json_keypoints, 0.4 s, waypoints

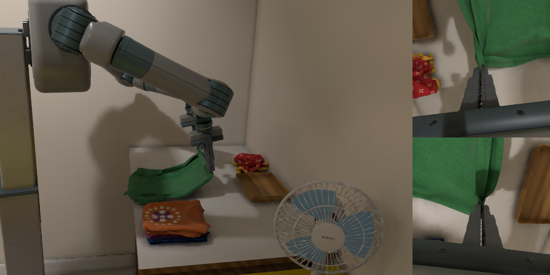R 598 -62 912, 20 -4 -98, 96 -19 21, 4. L 646 177 912, 20 -4 -98, -96 19 -20, 3. Base. Camera -49 -1417 1539, 39 86 -32, 92 -40 5
{"right": {"points": [573.4, -57.6, 1029.0, 586.3, -60.2, 909.1, 609.1, -64.7, 914.0]}, "left": {"points": [621.7, 182.3, 1029.4, 634.6, 179.6, 909.6, 656.5, 175.2, 914.2]}, "base": [0.0, 0.0, 0.000]}

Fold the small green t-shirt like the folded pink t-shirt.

{"right": {"points": [572.4, -58.1, 1029.6, 584.7, -59.8, 909.6, 609.6, -64.8, 915.0]}, "left": {"points": [620.5, 183.1, 1029.8, 635.4, 180.2, 910.3, 654.6, 176.4, 914.5]}, "base": [0.2, 0.0, 0.000]}
